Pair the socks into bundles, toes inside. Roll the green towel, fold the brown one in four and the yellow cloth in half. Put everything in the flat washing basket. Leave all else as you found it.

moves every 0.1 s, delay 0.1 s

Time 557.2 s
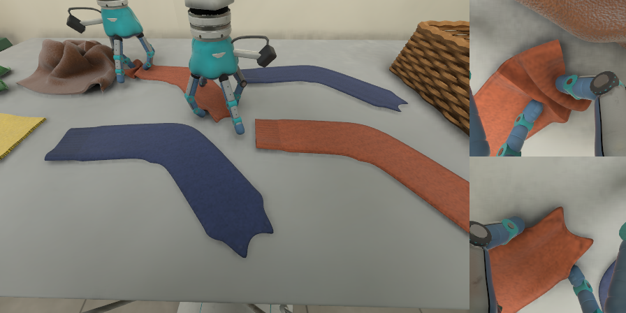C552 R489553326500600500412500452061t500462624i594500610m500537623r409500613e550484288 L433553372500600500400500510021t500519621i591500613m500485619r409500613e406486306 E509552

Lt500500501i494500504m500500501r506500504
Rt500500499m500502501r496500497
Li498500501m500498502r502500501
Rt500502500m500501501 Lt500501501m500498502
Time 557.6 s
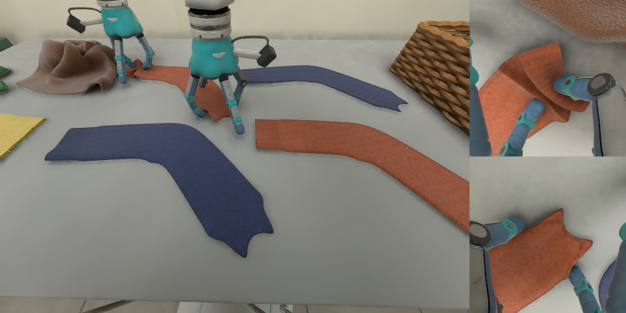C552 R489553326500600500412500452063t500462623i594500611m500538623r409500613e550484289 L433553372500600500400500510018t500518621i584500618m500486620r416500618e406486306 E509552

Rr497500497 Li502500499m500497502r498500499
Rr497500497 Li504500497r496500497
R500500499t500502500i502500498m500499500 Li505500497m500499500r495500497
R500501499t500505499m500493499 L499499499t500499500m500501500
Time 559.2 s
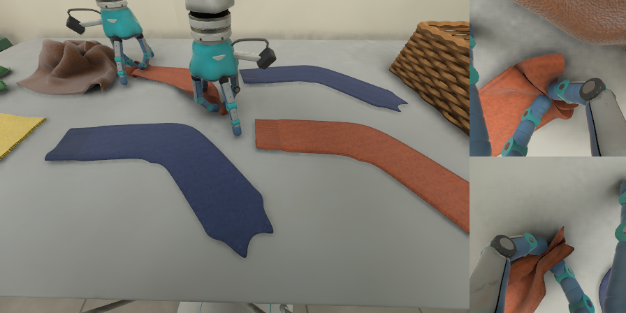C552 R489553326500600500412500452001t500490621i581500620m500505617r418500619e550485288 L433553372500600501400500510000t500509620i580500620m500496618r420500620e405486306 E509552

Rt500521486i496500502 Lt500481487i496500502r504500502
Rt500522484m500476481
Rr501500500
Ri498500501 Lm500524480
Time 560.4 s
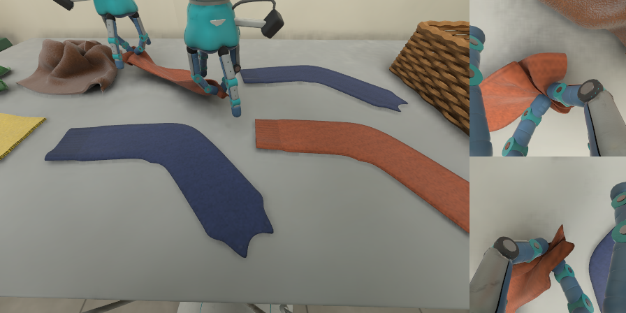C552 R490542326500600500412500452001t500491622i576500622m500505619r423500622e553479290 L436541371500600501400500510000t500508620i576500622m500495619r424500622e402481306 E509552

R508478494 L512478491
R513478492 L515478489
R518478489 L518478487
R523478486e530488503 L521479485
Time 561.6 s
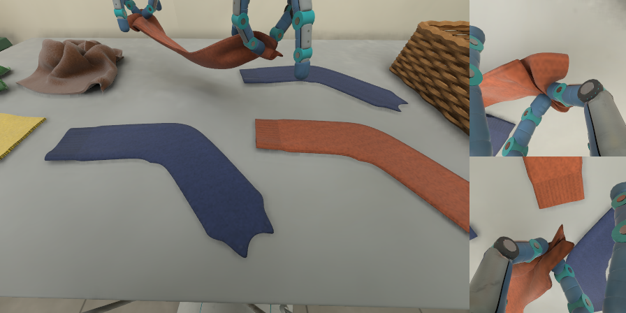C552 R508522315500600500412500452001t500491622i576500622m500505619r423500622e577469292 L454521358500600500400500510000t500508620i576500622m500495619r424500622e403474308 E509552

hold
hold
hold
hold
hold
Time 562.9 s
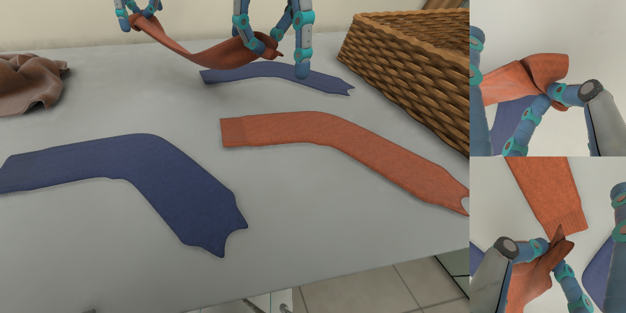C552 R508522315500600500412500452001t500491622i576500622m500505619r423500622e577469292 L454521358500600501400500510000t500508620i576500622m500495619r424500622e402474308 E509552

L498499499
R498498498 L497498498
R499498498
hold
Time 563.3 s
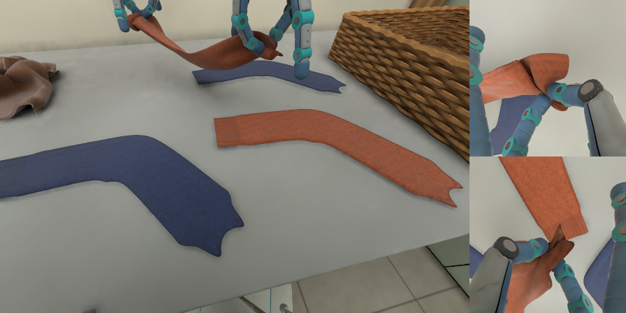C552 R508522315500600500412500452001t500491622i576500622m500505619r423500622e577469293 L453521358500600501400500510000t500508620i576500622m500495619r424500622e402474308 E509552

hold
hold
hold
hold
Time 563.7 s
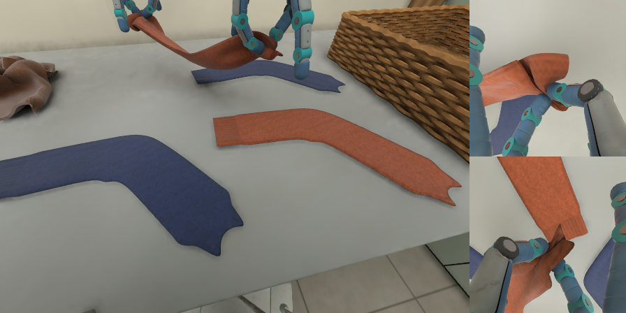C552 R508522315500600500412500452001t500491622i576500622m500505619r423500622e577469293 L454521358500600501400500510000t500508620i576500622m500495619r424500622e402474308 E509552

hold
B500500500
hold
hold
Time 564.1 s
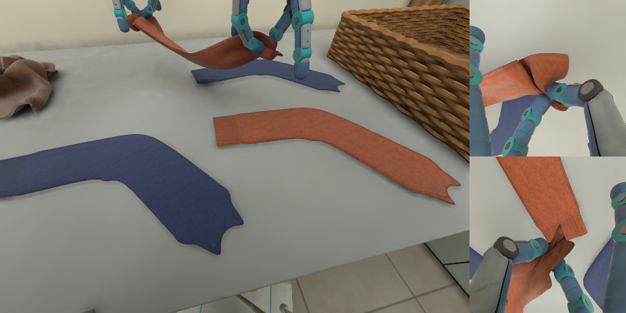C552 R508522315500600500412500452001t500491622i576500622m500505619r423500622e577469293 L454521358500600501401500510000t500508620i576500622m500495619r424500622e402474308 E509552

hold
L499500501
hold
R499498498
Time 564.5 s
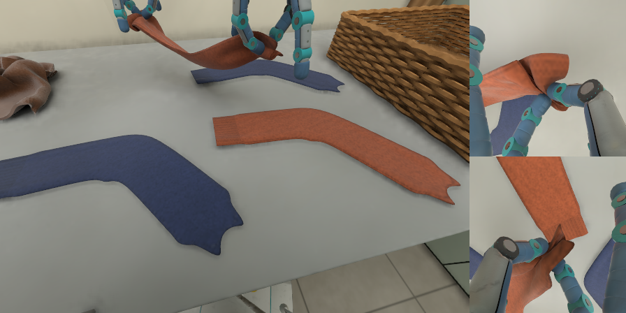C552 R508522315500600500412500452001t500491622i576500622m500505619r423500622e577469292 L453522358500600501400500510000t500508620i576500622m500495619r424500622e402474307 E509552

hold
hold
hold
L500498498
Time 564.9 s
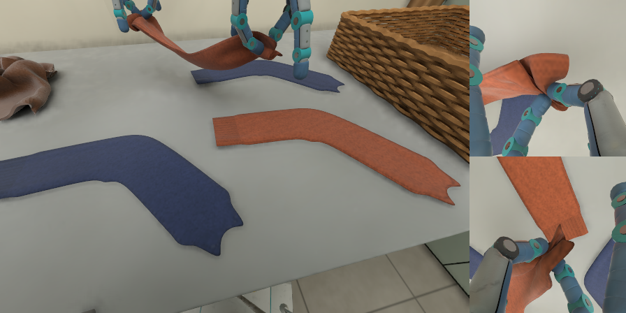C552 R508522315500600500412500452001t500491622i576500622m500505619r423500622e577469292 L453522358500600501400500510000t500508620i576500622m500495619r424500622e402474307 E509552

hold
hold
hold
hold
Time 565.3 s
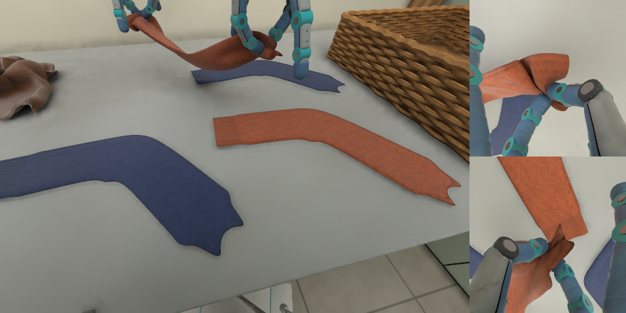C552 R508522315500600500412500452001t500491622i576500622m500505619r423500622e577469292 L453522358500600501400500510000t500508620i576500622m500495619r424500622e402474307 E509552

hold
L501498500
hold
hold
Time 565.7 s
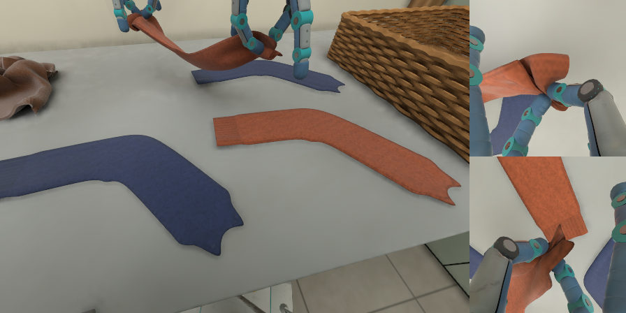C552 R508522315500600500412500452001t500491622i576500622m500505619r423500622e577469292 L454521358500600501400500510000t500508620i576500622m500495619r424500622e402474307 E509552

hold
R504498498 L502499497
R520498495501498498500 L517499489500498500500
R537499491502497497500 L533499480500496500500
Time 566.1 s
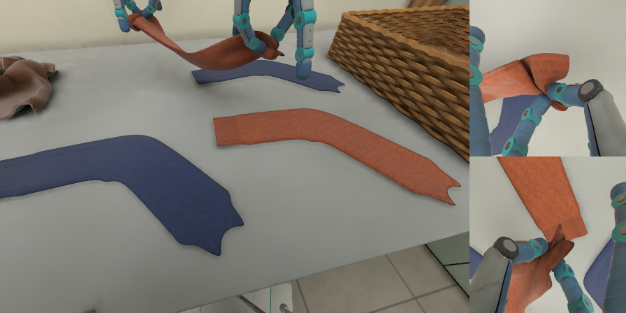C552 R511522314501600500413501451000t500491622i576500622m500505619r423500622e580469292 L457522357500600500400500509000t500508620i576500622m500495619r424500622e403475308 E509552

R545499489503497496500 L540498477500495500500
R544499489503497496500 L538498477500495500500
R540499490503496495500 L535499478500495500500
R538499491502496495500 L534499479500495500500
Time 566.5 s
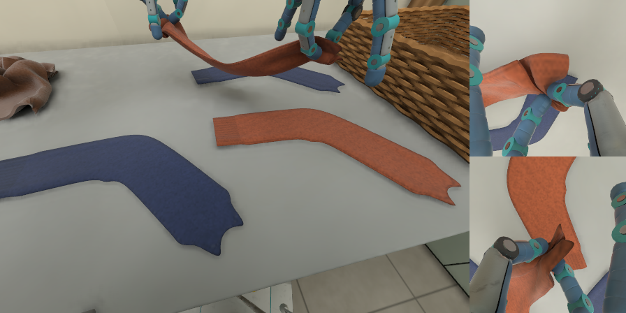C552 R530522311507600506416509447000t500491622i576500622m500505618r423500622e596467287 L473522347500600500400500501000t500508620i576500622m500495619r424500622e411477310 E509552

R537499491502496496500 L533499481500495500500
R535499491503496496500 L531499482500495500500
R532499491503497495500 L529500483500495500500
R529500491502497495500 L526500484500495499500
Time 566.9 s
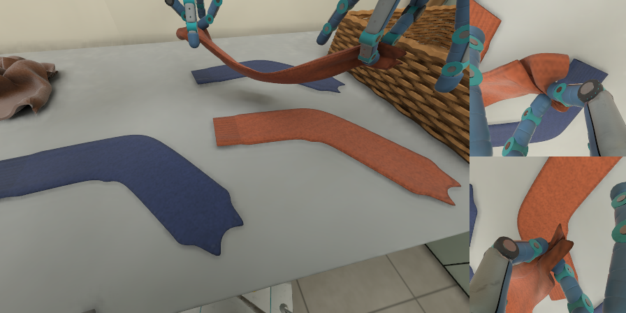C552 R544522308512599510419515443000t500491622i576500622m500505618r423500622e606466283 L485522340500600500400500495000t500508620i576500622m500495619r424500622e418478311 E509552

R526500492502497496500 L524500485500495499500
R523500492503496496500 L523500487500495500500
R521500492503496495500 L520500488500495500500
R518500493502497496500 L518500489500495500500
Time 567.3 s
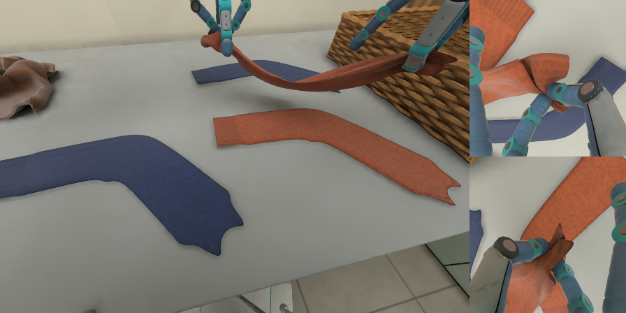C552 R555522305517597514423523440000t500491622i576500622m500505618r423500622e614464277 L495523335500600500401500487000t500508620i576500622m500495619r424500622e427479312 E509552

R515502494501498497500 L516502491e514499500
R514505494 L516505493
R514508494 L515508494
R513511495 L513511494
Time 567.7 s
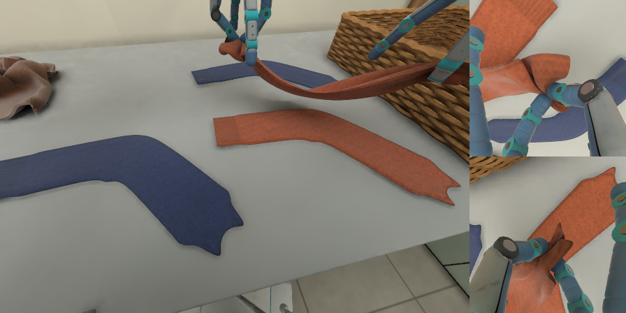C552 R563525302521597516426526438000t500491622i576500622m500505618r423500622e621465272 L503525331500600500401500484000t500508620i576500622m500496619r424500622e434480311 E509552

R511514495 L511514494
R509515495501500500500 L510515495
R506514494 L508514494
R505513493 L506513493
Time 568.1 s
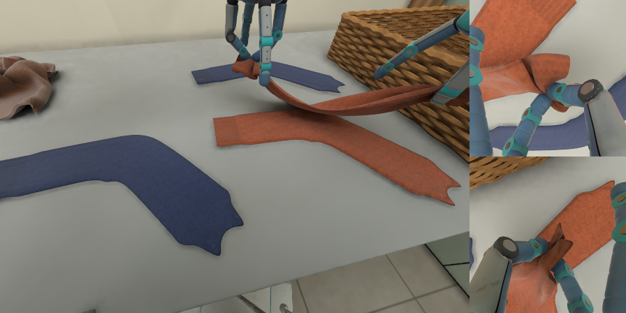C552 R567532300520596517426526438000t500491622i576500622m500505618r423500622e624468269 L508532329500600500401500484000t500508620i576500622m500496619r424500622e438484310 E509552

R503512492 L503512492
R502511492 L501511491
R501510491e502503498 L500510490
R501510490 L500509490
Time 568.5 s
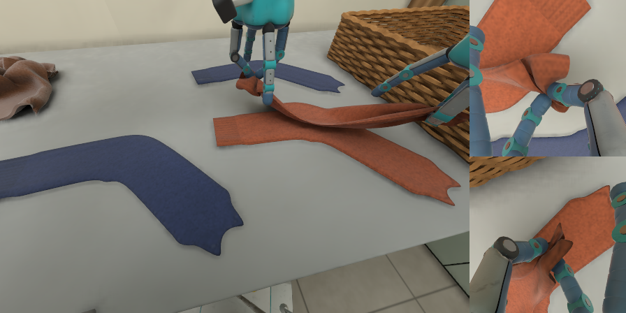C552 R568538297520597517426526438000t500491622i576500622m500505618r423500622e625470267 L509537325500600500401500484000t500508621i576500622m500496619r424500622e438487309 E509552

R501509490 L499509490
R501509490 L499510490
R501509491 L499509490
R501508491 L499508490
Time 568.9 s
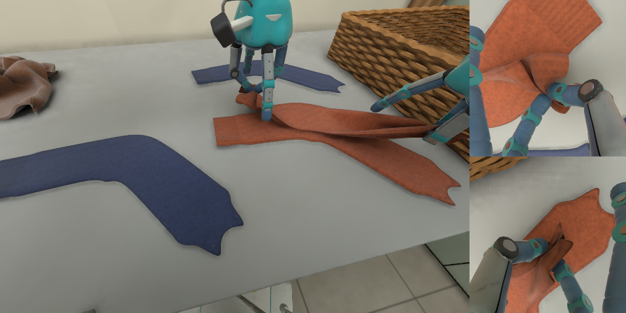C552 R568541294520596517426526438000t500491622i576500622m500505618r423500622e625472266 L509542322500600500401500484000t500508621i576500622m500496619r424500622e438490308 E509552

R500507491 L499508491
R500507492 L499508492
R500507492 L499507492
R500506493 L499507492
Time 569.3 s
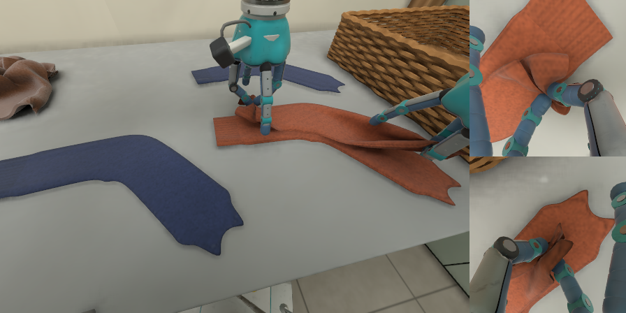C552 R569546290520596517426526438000t500491622i576500622m500505618r423500622e626475265 L508546318500600500401500484000t500508621i576500622m500496619r424500622e437493307 E509552

R499506493 L498506492
R499506493 L498506492
R500505493 L498506493
R499503494 L499505493
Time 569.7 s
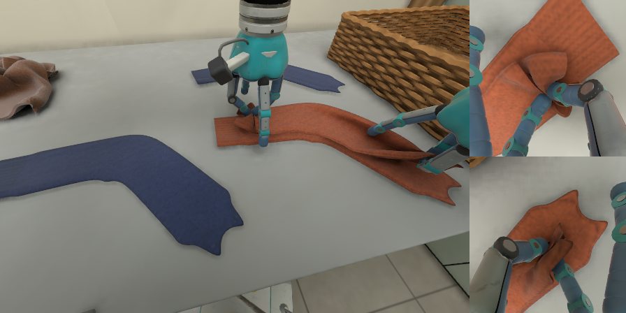C552 R568549287520597517426526438000t500491622i576500622m500505618r423500622e626478264 L508549315500600500401500484000t500508621i576500622m500496619r424500622e436496306 E509552

R499501497 L499502496
hold
R500499499 L500499499
hold
R500499499
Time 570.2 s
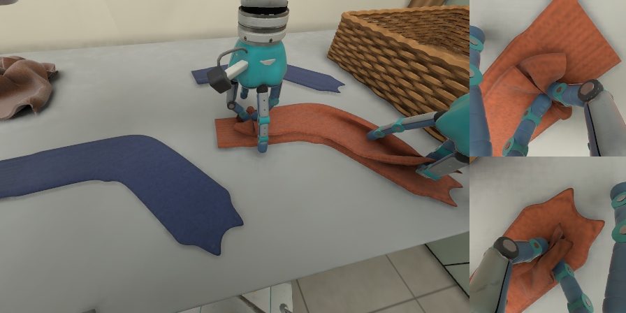C552 R568549287520596517426526438000t500491622i576500622m500505618r423500622e626478264 L507550314500600500401500484000t500508621i576500622m500496619r424500622e435496306 E509552

hold
R501499498 L499499498
R501499496 L497500496
R501500495 L495501495
R502500494 L495501494
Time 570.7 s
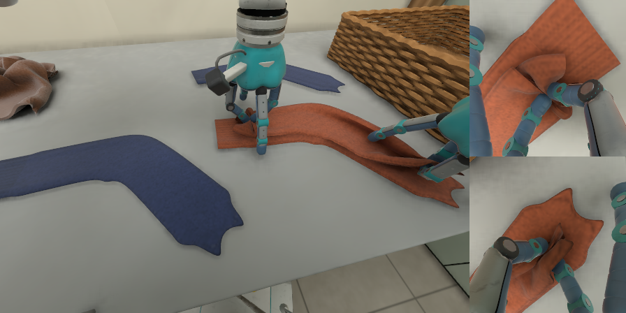C552 R569550285520596517426526438000t500491622i576500622m500505618r423500622e627478264 L506551313500600500401500484000t500508621i576500622m500496619r424500622e434497306 E509552

Rt500520486m500479484 L495501495t500483487m500522482
R501499498500500501500t500518488m500481487 L496500497t500484489m500521484
R500498499499500501500t500516490i502500499m500483489r499500499 L497499499t500487492m500517489
Rt500509495i510500495m500492496r491500495 L497498499t500490494m500513492
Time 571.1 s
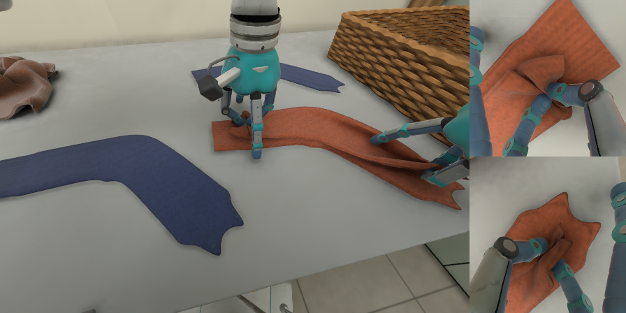C552 R569550284519597516425525438001t500491622i576500622m500505619r423500622e627478263 L505551312500600500401500484000t500508621i576500622m500495619r424500622e433497306 E509552

R499498500500500501500t500498500i512500493m500505503r488500493 L497498499t500491495i502500499m500511493r498500499
R499498499500500501500t500495501i516500489m500510504r489500493 L497499499t500497498i510500495m500503498r490500495
R500498499499500501500t500491500i512500491m500514504r490500492 L497499499t500505501i514500492m500492503r486500492
Ri509500493r491500493 L497499499t500508502i514500491m500488504r486500491
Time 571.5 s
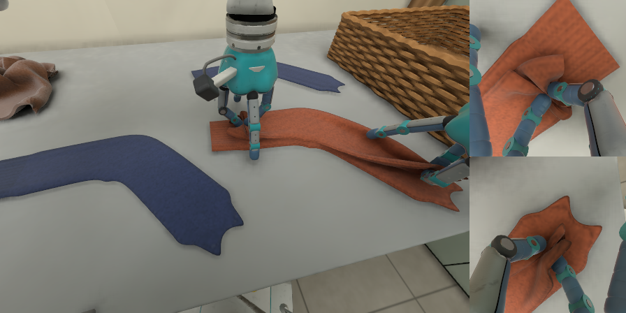C552 R569550284518597515425524438010t500487623i589500614m500511622r412500615e628478262 L504551312500600500401500484001t500509621i581500619m500495619r419500619e432497306 E509552

R500498500t500494500m500508501 L497499499t500511503i510500493m500484504r490500493
R499497499499500501500i502500498r496500497 L497499499t500507501i509500493m500489502r491500493
Rt500496500m500505500 L497499498t500506501m500492501
L497498498t500503500m500496500
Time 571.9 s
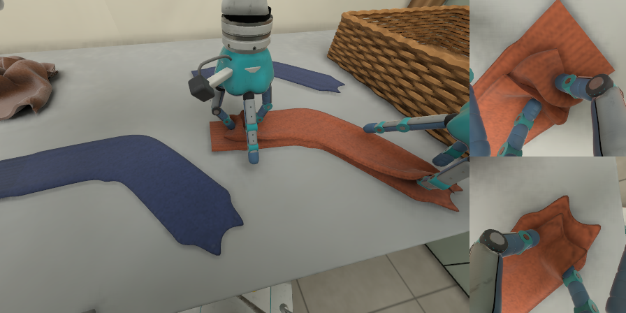C552 R569549284517598514425522438028t500479623i596500609m500521623r404500609e628477262 L502551311500600500401500483026t500520623i595500610m500480623r405500610e430498306 E509552

R500498500500500501500t500495500m500505500 L497498499t500505500m500495500
R500498500499500501500 L497499499
R500498499499500501500t500495500m500505500 L497499499t500505500m500495500
Rt500496500m500504500 L497499499
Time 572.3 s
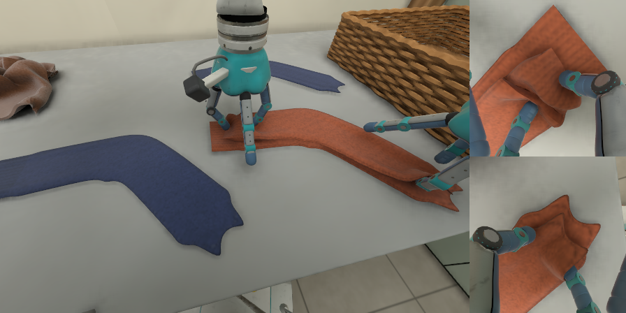C552 R569549284516598513425521438037t500475623i596500609m500525623r404500609e628477262 L501551311500600500401500484035t500524623i596500609m500476623r404500609e429498306 E509552

R500498499500500501500t500495500m500506500 L497499499t500505500m500495500
R500498499499500501500 L497499499
Rt500495500m500506500 L497499499t500505500m500495500
Rm500504500 L497498499m500496500
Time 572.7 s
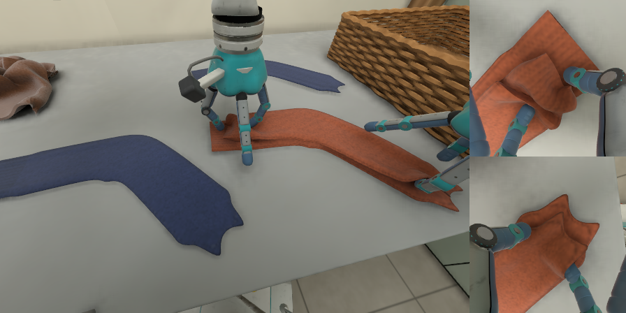C552 R569548284515598512424519437049t500469623i596500609m500531623r404500609e629476261 L500551311500600500401500484046t500530623i596500609m500471623r404500609e428498306 E509552

R499498499500500501500t500494500m500505500 L497498498t500505500m500494500
R499497499499500501500t500496500 L497499498m500496500
R498491501498500502500 L497492499t500502500
R494480503497500504500 L497480500
